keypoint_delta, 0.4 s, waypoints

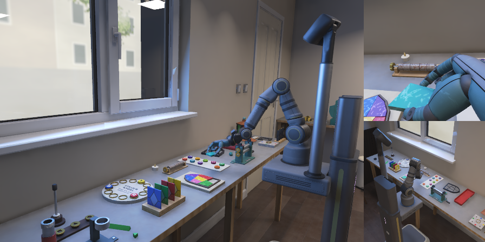R 171 404 1380, -56 61 -55, -70 0 71, 25, tips 13 12 104, 13 61 105, 6 37 54. Base. Camera 524, 0 16 99, 100 -2 0

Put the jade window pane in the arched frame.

R492552388496501506516501483t500507499i501493499m500500500
